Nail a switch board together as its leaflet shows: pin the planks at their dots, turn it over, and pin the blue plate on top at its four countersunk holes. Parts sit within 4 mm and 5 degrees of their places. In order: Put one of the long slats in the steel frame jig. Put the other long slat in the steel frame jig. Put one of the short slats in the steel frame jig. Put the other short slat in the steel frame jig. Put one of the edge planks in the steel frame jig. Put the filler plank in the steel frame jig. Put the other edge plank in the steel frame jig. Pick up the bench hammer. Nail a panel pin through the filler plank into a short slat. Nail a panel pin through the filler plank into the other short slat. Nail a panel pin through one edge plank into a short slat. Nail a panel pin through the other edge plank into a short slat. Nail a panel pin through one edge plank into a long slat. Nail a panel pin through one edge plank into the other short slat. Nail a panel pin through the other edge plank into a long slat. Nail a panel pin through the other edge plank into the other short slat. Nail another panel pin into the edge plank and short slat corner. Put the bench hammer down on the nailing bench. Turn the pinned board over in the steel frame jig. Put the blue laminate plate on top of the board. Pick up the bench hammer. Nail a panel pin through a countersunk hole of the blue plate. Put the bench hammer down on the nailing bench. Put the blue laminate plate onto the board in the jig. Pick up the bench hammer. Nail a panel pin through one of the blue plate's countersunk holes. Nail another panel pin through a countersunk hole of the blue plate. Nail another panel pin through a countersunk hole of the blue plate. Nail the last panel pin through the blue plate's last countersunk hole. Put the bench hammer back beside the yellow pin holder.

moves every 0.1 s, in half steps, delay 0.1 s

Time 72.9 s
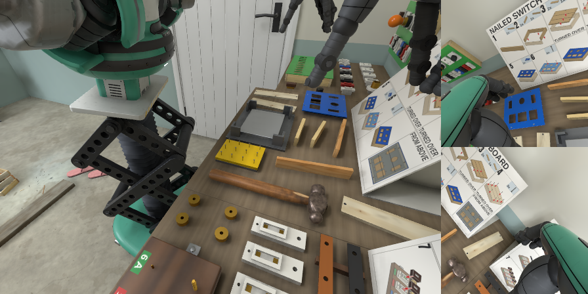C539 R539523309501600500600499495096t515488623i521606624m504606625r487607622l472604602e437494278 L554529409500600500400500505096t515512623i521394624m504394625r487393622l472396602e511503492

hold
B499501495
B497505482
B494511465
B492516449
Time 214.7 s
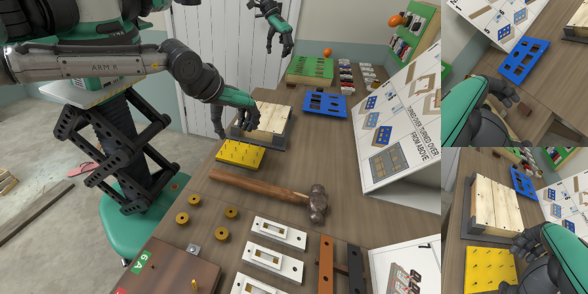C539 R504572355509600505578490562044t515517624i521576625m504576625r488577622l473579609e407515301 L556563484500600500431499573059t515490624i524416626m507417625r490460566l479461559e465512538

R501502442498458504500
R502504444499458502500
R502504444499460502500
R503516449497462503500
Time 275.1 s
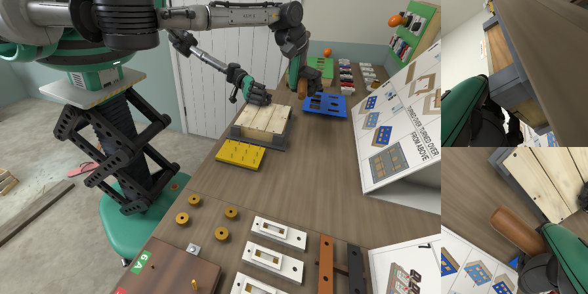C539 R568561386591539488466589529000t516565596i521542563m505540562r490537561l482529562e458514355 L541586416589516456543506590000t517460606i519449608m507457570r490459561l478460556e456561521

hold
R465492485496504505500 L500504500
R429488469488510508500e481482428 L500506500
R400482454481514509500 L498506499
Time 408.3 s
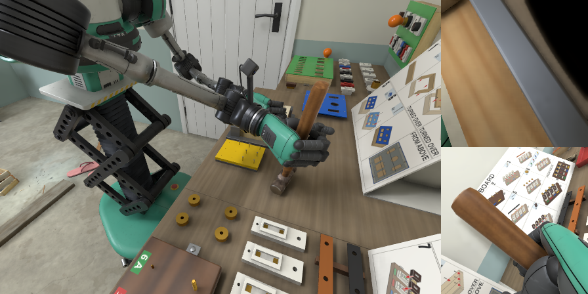C539 R549560326599508492491510401013t508506623i519533579m506535581r491532578l481532578e442512324 L547585391598518508492496600000t518461606i519449608m507457569r490459562l479461556e462577486

Rt504499500i500499504m500499504r500499504
Rt506500501i500499504m500499504
Rt504501501i500499504
Ri500499504
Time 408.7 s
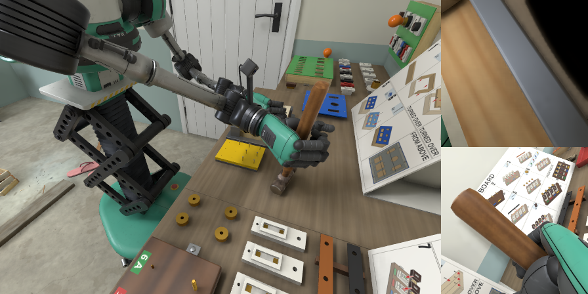C539 R549560326599508492491510401013t513504624i519531584m506533586r491531582l481533579e442512324 L547585391598518508492496600000t518461606i519449608m507457569r490459562l479461556e462577486

Ri500499503
Ri500500502
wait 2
R498496495500508500500
R495492491500518500500
R494490489500526500500
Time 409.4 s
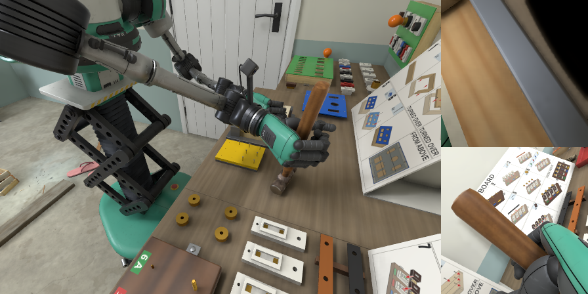C539 R549559326599508491490510401012t515505624i519531588m506533587r491531582l481533579e442512324 L547585391598518508492496600000t518461606i519449608m507457569r490459562l479461556e462577486

R494488489500528500500
R492488488500530500500t501501500
R490488487502530501500t504501500
R490490487502530501500t504502500
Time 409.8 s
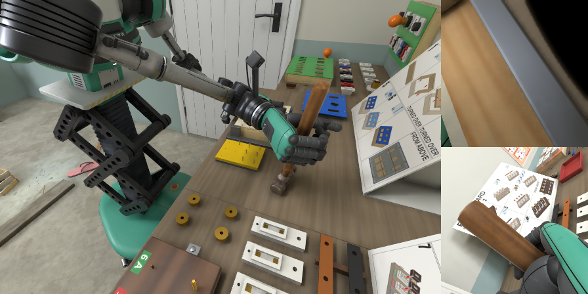C539 R547557322596508472472511405011t515505624i519531588m506533587r491531582l481533579e445513328 L547585391598518508492496600000t518461606i519449608m507457569r490459562l479461556e462577486

R490488487502528501500t504502500l502500499
R490488489503528499500t504502500l503500498
R488488488503528499500t504502500l503499497
R488488488502530501500t504502500l503499496
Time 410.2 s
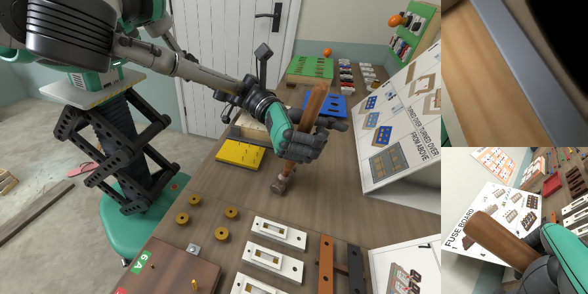C539 R545555319588508454453512413010t520507624i519531588m506533587r491531583l481533580e448515332 L547585391598518508492496600000t518461606i519449608m507457569r490459562l479461556e462577486

R488488488502530501500t504501500l502499498
R487488490502530501500t504501500
R485490489503528499500t503501499l501500501
R484490491503528499500l502501501
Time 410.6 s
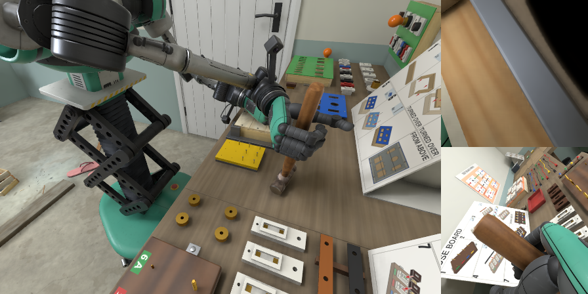C539 R541553316577509436436513424009t525508624i519531588m506533587r491531583l481532578e451517337 L547585391598518508492496600000t518461606i519449608m507457569r490459562l479461556e462577486

R485488489503528499500
R484488491504530502500t500502500
R486488492504530502500t499503500
R486490492503528499500t497503500
